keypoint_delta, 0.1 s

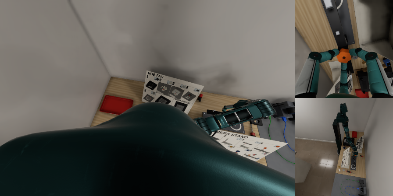R 538 629 172, 0 100 1, -84 0 -55, 33, tips 0 -24 152, 21 12 152, -22 13 152. Base. Camera 1691, 0 91 41, 100 0 0

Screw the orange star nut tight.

R500500500488500492512500509t500506498i492496497m507496497 B500500500
